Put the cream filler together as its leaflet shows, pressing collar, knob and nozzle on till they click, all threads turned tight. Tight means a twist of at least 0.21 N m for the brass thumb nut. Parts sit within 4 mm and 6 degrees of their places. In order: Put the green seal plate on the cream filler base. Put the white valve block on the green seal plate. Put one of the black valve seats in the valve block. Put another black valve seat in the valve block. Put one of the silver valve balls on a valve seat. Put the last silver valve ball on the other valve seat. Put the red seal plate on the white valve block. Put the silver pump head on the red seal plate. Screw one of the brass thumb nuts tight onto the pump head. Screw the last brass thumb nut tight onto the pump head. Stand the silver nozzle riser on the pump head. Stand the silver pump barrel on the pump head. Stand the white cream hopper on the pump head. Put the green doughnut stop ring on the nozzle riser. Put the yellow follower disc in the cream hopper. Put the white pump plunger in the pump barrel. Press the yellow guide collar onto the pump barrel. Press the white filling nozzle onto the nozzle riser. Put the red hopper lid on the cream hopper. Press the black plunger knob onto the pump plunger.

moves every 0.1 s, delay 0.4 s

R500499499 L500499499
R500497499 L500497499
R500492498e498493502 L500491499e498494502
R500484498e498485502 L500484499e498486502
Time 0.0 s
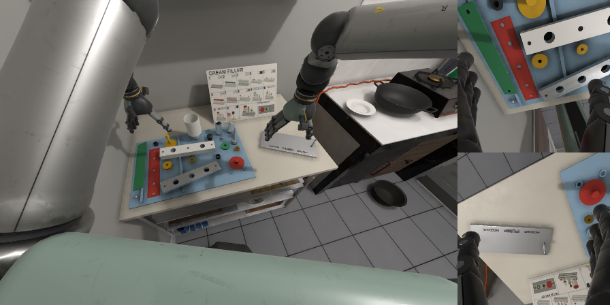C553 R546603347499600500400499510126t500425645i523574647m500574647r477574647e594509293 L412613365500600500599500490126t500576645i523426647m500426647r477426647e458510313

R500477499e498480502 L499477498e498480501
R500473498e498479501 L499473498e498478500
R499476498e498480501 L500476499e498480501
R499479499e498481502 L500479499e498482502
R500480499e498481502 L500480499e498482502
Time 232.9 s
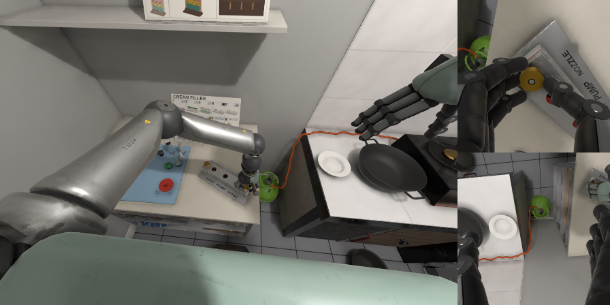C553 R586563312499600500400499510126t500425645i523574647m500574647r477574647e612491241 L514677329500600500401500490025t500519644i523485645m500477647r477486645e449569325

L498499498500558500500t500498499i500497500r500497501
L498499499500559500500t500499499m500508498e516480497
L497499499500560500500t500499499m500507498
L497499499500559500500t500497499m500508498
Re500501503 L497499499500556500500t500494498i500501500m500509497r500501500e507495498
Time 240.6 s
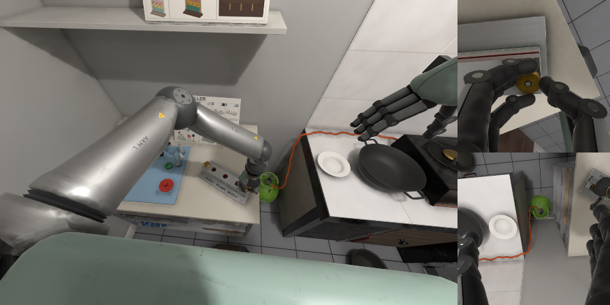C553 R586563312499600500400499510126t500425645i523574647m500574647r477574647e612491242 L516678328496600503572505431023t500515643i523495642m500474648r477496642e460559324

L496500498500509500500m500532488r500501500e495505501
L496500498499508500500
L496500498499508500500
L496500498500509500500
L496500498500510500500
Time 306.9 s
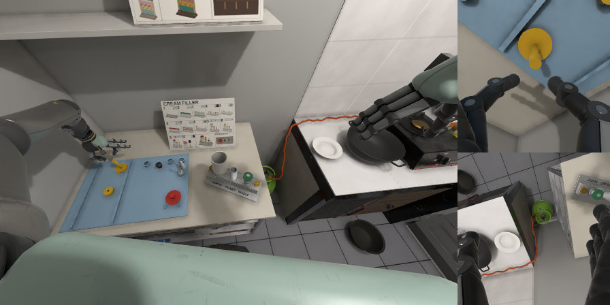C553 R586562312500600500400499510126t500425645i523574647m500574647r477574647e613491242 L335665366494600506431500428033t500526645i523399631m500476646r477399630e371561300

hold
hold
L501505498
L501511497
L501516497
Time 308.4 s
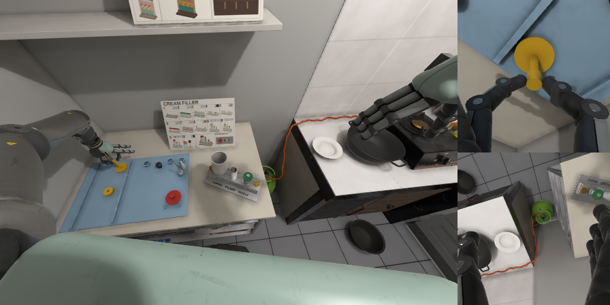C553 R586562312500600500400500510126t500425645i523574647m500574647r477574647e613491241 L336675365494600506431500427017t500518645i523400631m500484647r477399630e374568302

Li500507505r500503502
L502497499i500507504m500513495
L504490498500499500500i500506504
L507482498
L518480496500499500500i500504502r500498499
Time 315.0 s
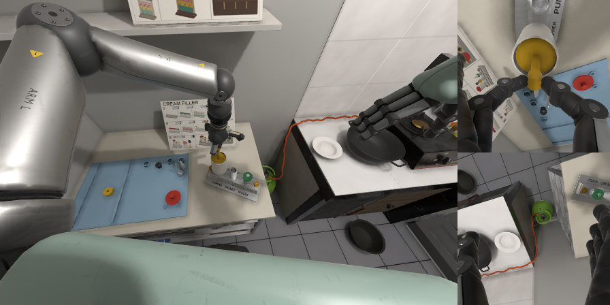C553 R586562312499600500400499510126t500425645i523574647m500574647r477574647e612491241 L481631351492599507465504406013t500517644i523419644m500487646r477411640e424526323

L499512499
L499517499e506508503
L499520499
L499520499
L499520499
L499517499
L499513498
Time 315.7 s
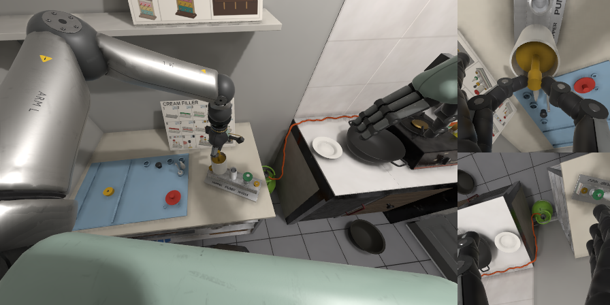C553 R586562312499600500400499510126t500425645i523574647m500574647r477574647e612491241 L481636351492599507465504407013t500517644i523422645m500487646r477411640e425528324

L499506498
L498502499
hold
hold
Lt500494498m500511496
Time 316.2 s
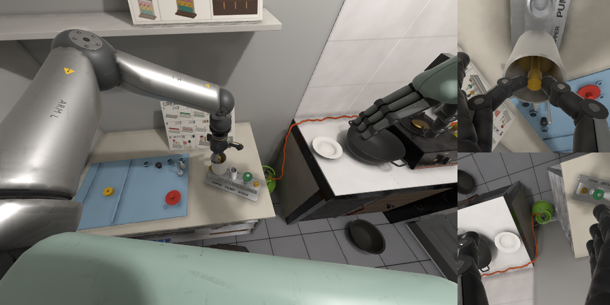C553 R586562312499600500400499510126t500425645i523574647m500574647r477574647e612491241 L481646351492599507465504407013t500517644i523422645m500487646r477411640e427535326

Lt500498500m500504499
Lt500501500m500499500
hold
Lm500499500
Lt500501500
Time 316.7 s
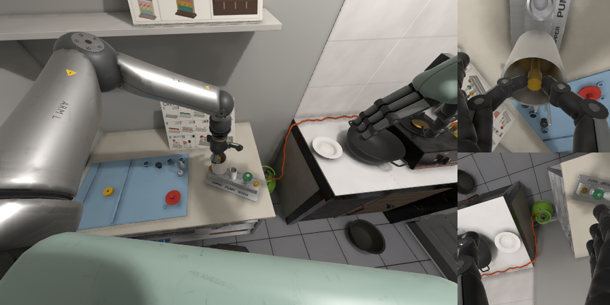C553 R586562312499600500400499510126t500425645i523574647m500574647r477574647e612491241 L481646351492599507465504407013t500517644i523422645m500487646r477411640e427535326

Lt500503500m500497500
Lt500503500
Li500494497m500497500r500497498
Li500485492m500497500r500493495
Lt500501500i500483490r500490493
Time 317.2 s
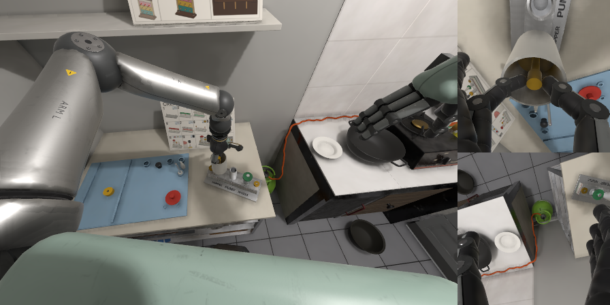C553 R586562312499600500400499510126t500425645i523574647m500574647r477574647e612491241 L481646351492599507465504407017t500519644i523422645m500485646r477411640e427535326

Li500485490m500498500r500492493
Lt500501500i500489492r500493494
Li500493494r500493494
L499498499i500496497
L499490499i500499499r500496496
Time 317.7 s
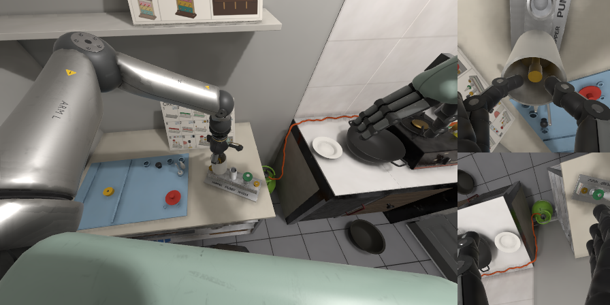C553 R586562312499600500400499510126t500425645i523574647m500574647r477574647e612491241 L481646351492599507465504407024t500521644i523410638m500481646r477405636e427535326

L496482499i500497497r500499499
L486478500500500499500
L474479501499500499500t500499500i500498498m500501500e476485493
L463493501498500499500t500498499i500498498m500504499r500501501e470493493
L457509502498500498500t500500501m500500501r500500499
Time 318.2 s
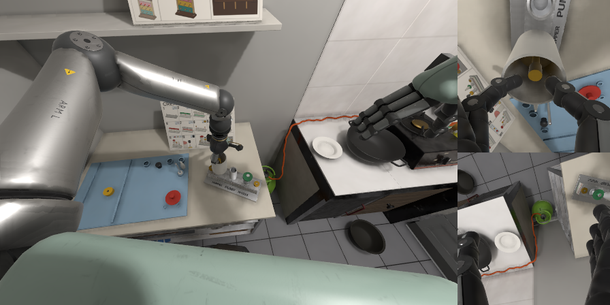C553 R586562312499600500400499510126t500425645i523574647m500574647r477574647e612491241 L481645351492599507465504407025t500522645i523400631m500479646r477398630e426534326

L454517503498500498500t500498499m500503499r500501500e458520493
L451518504498500498500t500500501i500496496m500499501r500499499
L450519504498500498500
L452519503499500498500i500497498
L452519502499500498500e465519485
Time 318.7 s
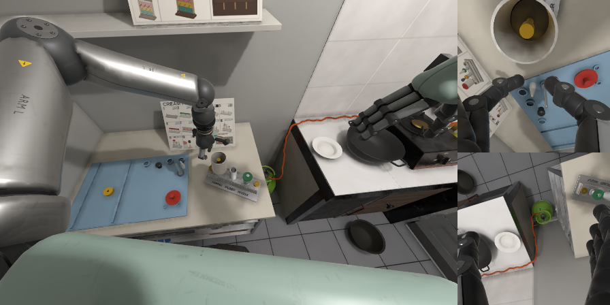C553 R586562312499600501400499510126t500425645i523574647m500574647r477574647e612491242 L466640352494600505465503406023t500522644i523401632m500481646r477398630e411530322

L453518503499500498500i500497497e468518484
L456517502499500499500
L465516502499500499500i500499499e482515489
L478516501499500499500e489517494
L490515500e497515499
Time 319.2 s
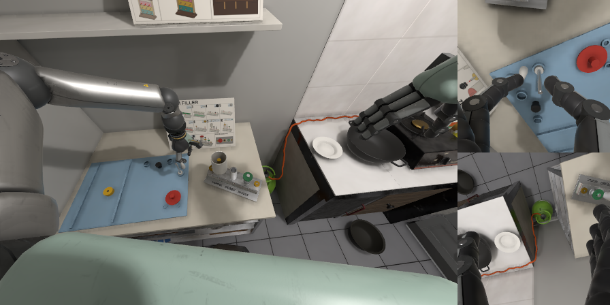C553 R586562312499600500400499510126t500425645i523574647m500574647r477574647e613491241 L443649354498600502465501406024t500522645i523399631m500480647r477397629e390540315

L498508500
hold
hold
L500499498
hold
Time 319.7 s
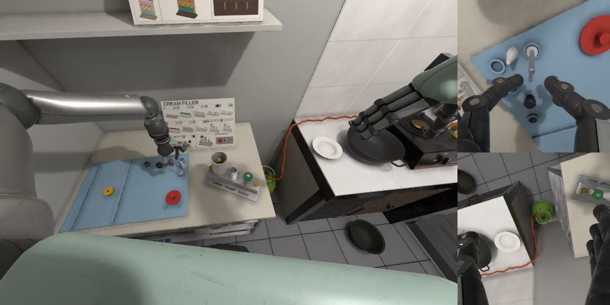C553 R586562312500600501400499510126t500425645i523574647m500574647r477574647e613491242 L424660356501600500464500407024t500522645i523397629m500480647r477397629e381549309

hold
hold
L501499499
hold
hold
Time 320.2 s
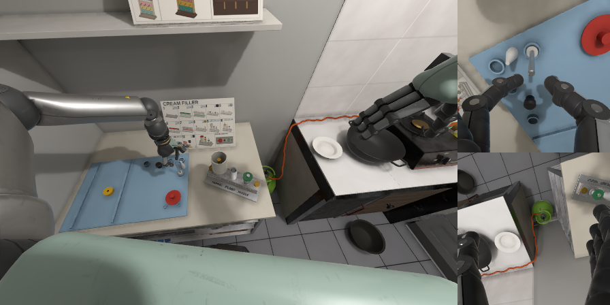C553 R586562312499600500400499510126t500425645i523574647m500574647r477574647e612491242 L424660356500600500465500406024t500522645i523397629m500480647r477397629e381549309

hold
L500505500
L500512501
L501517501
L501519501t500497500m500502500
L501517500t500494500m500506500
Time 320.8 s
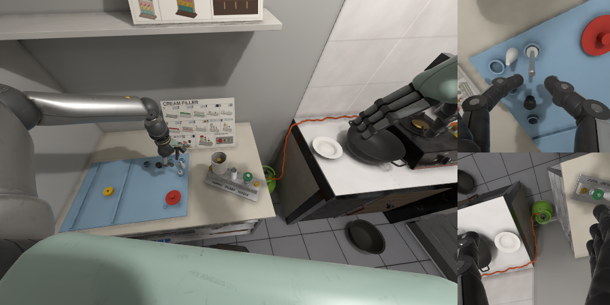C553 R586562312499600500400499510126t500425645i523574647m500574647r477574647e612491242 L424660356500600500465500406024t500522645i523397629m500480647r477397629e381549309

L500513499
L499505499t500494500m500506500
L499501499t500494500m500506500
Lt500494500m500506500
Lt500494500m500506500
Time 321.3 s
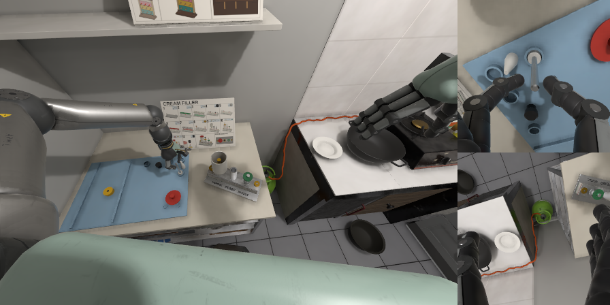C553 R586562312499600500400499510126t500425645i523574647m500574647r477574647e612491241 L425669357500600500465500406022t500520645i523397629m500481647r477397629e383554312

Lt500497499m500505498r500501501
Lt500495497i500504503m500510495r500504504
L500498499t500493496i500506505m500513493r500506505
L500491499t500492496i500506505r500506505
L501481499t500491496i500506505m500513494r500506505
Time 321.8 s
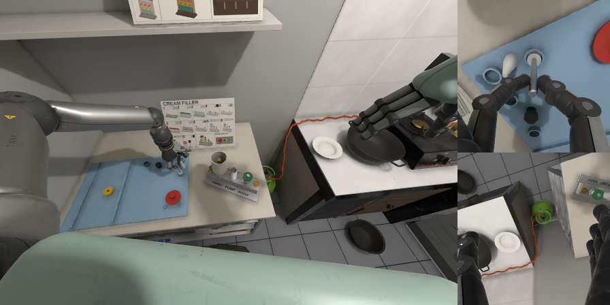C553 R586562312499600500400499510126t500425645i523574647m500574647r477574647e613491242 L424671357500600500465500406006t500512646i523397629m500489648r477397629e384555312

L502469498i500506505r500506505e498481498
L505460496i500507505m500514494r500507505e497477497
L513458493t500491496i500507504
L522463489i500507504
L532469485i500507504r500504502
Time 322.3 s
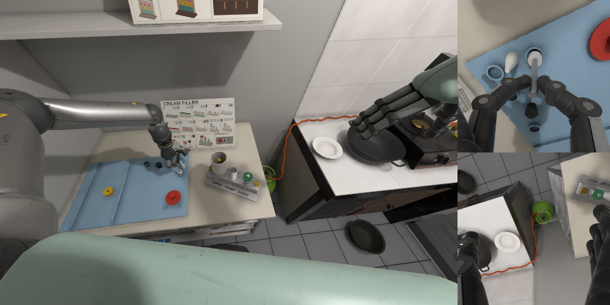C553 R586562312499600500400499510126t500425645i523574647m500574647r477574647e613491241 L425666357500600500465500406005t500512645i523405635m500490647r477404635e383553311

L540477482500501501500i500507504r500505503
L545483479e522491514
L546486479i500505502r500505503e525492515
L546488479e529494516
L547488478e531494516
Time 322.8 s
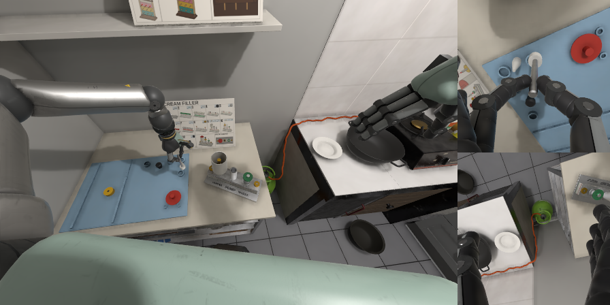C553 R586563312500600500400499510126t500425645i523574647m500574647r477574647e613491242 L436647352500600500465500407004t500512645i523415642m500490647r477413641e382544310

L546488478e533495515
L546488478e535494514
L546488482
L548488488
L548490502
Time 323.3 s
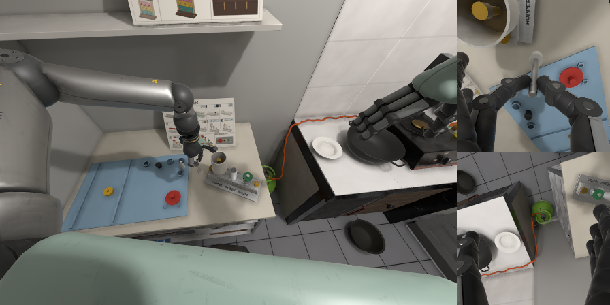C553 R586562312499600500400499510126t500425645i523574647m500574647r477574647e612491242 L462639340500600501464500407004t500512645i523422645m500490647r477418644e396539318

L544493516
L537495523e540498505
L528498523e533499503
L516504515e522504502
L507510506e512506501
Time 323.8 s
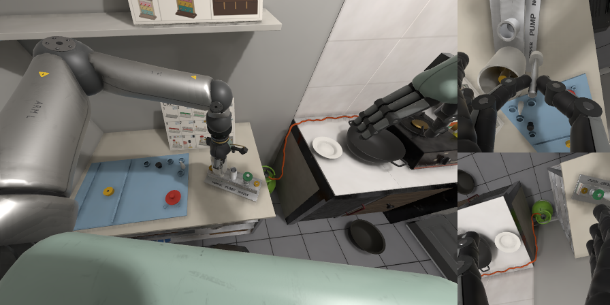C553 R586562312499600500400499510126t500425645i523574647m500574647r477574647e612491242 L488634337499600500464500407004t500512645i523422645m500490647r477418644e418537325

L501507501e504506501
Le500504501
hold
hold
L499500499
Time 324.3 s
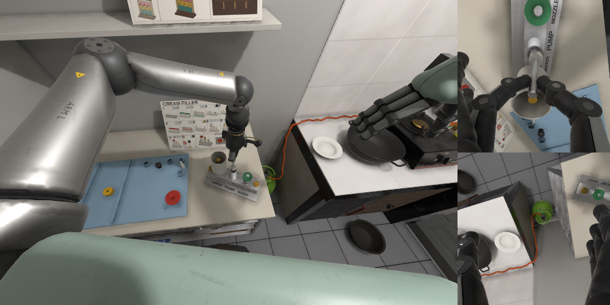C553 R586562312499600500400499510126t500425645i523574647m500574647r477574647e612491241 L499636345499600500464500407004t500512645i523422645m500490647r477418644e432537327

L499502499
L498504499
L498504499
L499504500
L499504500
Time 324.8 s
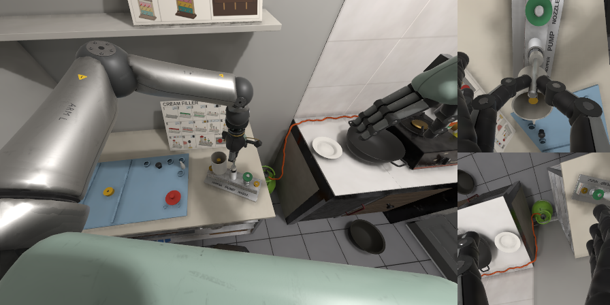C553 R586563312499600500400499510126t500425645i523574647m500574647r477574647e612491241 L499637345500600500464500407004t500512645i523422645m500490647r477418644e432539327

L499503499
L499502499
L499503498
L498503498501500499500
L497504497502500499500
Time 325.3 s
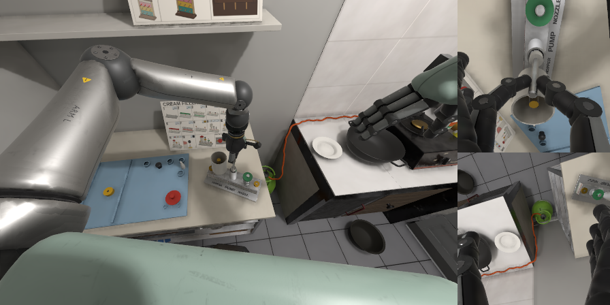C553 R586563312499600500400499510126t500425645i523574647m500574647r477574647e612491241 L499640345500600500464500407004t500512645i523422645m500490647r477418644e433540327

L497504497502500499500
L498504497502500498500
L498502498
hold
L499500499
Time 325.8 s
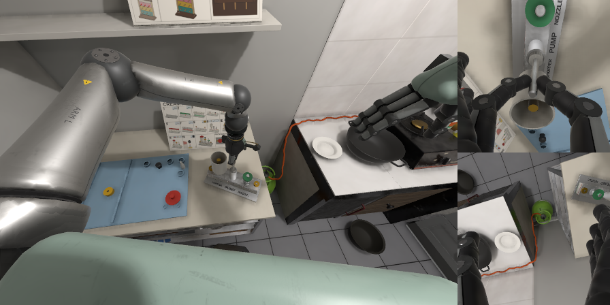C553 R586563312499600500400499510126t500425645i523574647m500574647r477574647e612491241 L499642345501600501464502407004t500512645i523422645m500490647r477418644e432542327

hold
hold
hold
hold
hold
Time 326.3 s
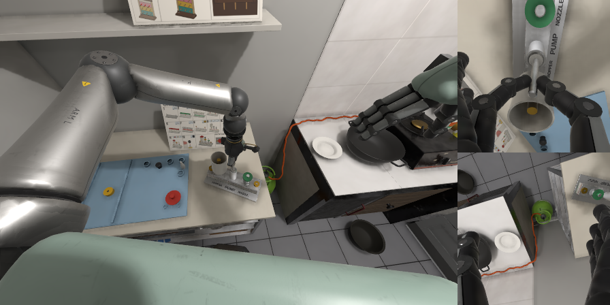C553 R586563312499600500400499510126t500425645i523574647m500574647r477574647e612491241 L498643345502600503464504407004t500512645i523422645m500490647r477418644e430543327

L498498499
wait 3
L499507499
L499516499e504509501
L498521499e505511501
L499522499e506513501
L499521499
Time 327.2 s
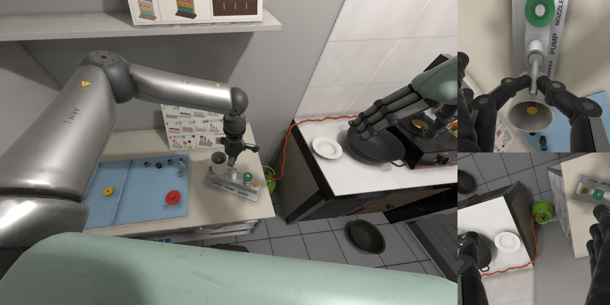C553 R586563312499600500400499510126t500425645i523574647m500574647r477574647e612491241 L498643345502600503464504407004t500512645i523422645m500490647r477418644e430543327

L499516499
L498509499
hold
hold
Lt500494498i500501500m500511496
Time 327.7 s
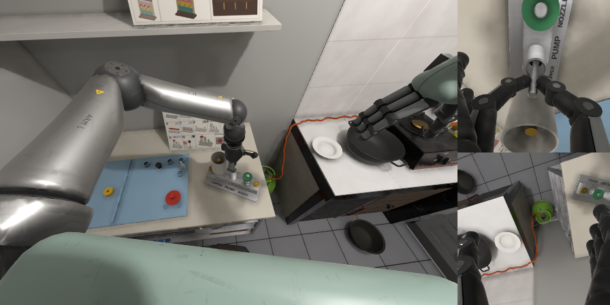C553 R586563312499600500400499510126t500425645i523574647m500574647r477574647e612491241 L498654345502600503464503407004t500512645i523422645m500490647r477418644e432549328

Lt500498500i500501500m500504499
Lt500501500i500499500m500500499
Li500499500m500499500
Lt500501499
Lm500499500
Lt500503500m500497500
Lt500507500i500492496m500494499r500493496
Lt500506500i500485491r500489493
Lt500503500i500484490m500497500r500485490
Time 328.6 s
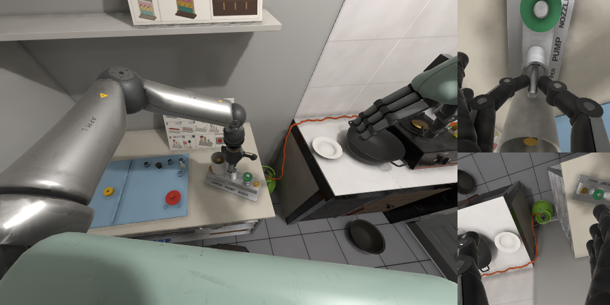C553 R586563312499600500400499510126t500425645i523574647m500574647r477574647e612491242 L498656345502600503464504407008t500514645i523421645m500488647r477418644e432550328

Li500485490r500487490
Li500490493r500491493
Li500494495
Lr500496496
L499497499i500498498r500497497
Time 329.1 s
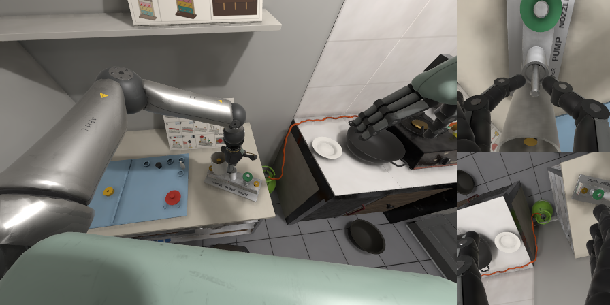C553 R586563312499600500400499510126t500425645i523574647m500574647r477574647e612491241 L498656345502600503464504407019t500519645i523407636m500482646r477405636e432550328

L499490499r500497497
L498480499i500497498r500497498
L495468498i500496496
L491460498i500498498r500497497e490475497
L478465497500499501500e479477496
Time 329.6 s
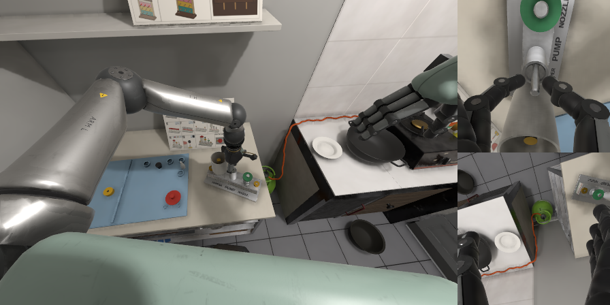C553 R586563312499600500400499510126t500425645i523574647m500574647r477574647e612491241 L498656345502600503464504407019t500519645i523401632m500482647r477401632e432550328

L464473496500498501500t500502500m500498500e466483494
L453488495499498500500t500505500m500495500e459492492
L446501494499497500500t500509500m500491500e453498489
L445508494499497500500t500511500m500489500
L447509494499498500500t500512500m500489500
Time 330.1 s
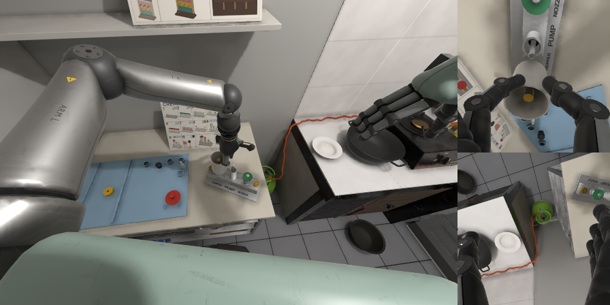C553 R586563312499600500400499510126t500425645i523574647m500574647r477574647e612492242 L491639344502600504465504407019t500519645i523398629m500482647r477398629e425540327

L447510494499498500500t500512500m500489500
L447510494500497501500t500510500m500491500e459505480
L447509494500497501500e460502477
L446509495
L446510494499498500500
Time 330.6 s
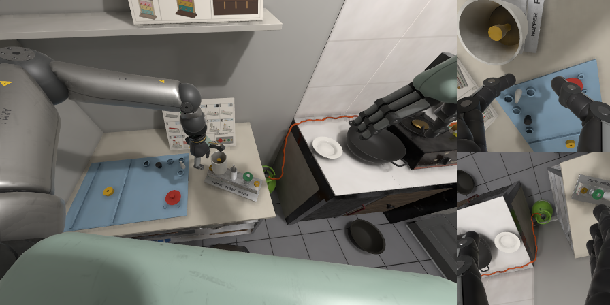C553 R586562312499600500400499510126t500425645i523574647m500574647r477574647e612491241 L463640341502600503469503405045t500532645i523398629m500469647r477397629e400539320

L447509495499497500500
L447509495500497501500
L447509494500497501500e473506470
L447509494e475505469
L448509495500498500500e476506468
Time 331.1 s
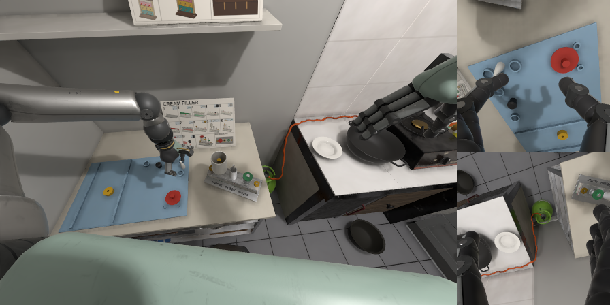C553 R586562312499600500400499510126t500425645i523574647m500574647r477574647e613491242 L434646339502600502474502404060t500539645i523398629m500462647r477397629e377543306

L448509494500497500500
L448510494500497501500
L447510494500497501500e484513471
L447509495
L447509495500498501500
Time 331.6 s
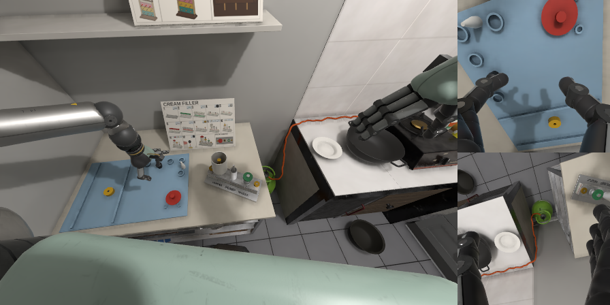C553 R586563312499600500400499510126t500425645i523574647m500574647r477574647e613492242 L407651337501600502478502403060t500540645i523398629m500462647r477397629e361547287

L448508495500497501500
L448509494500497500500
L447509494500497500500
L447509495500497501500
L448510495500498501500
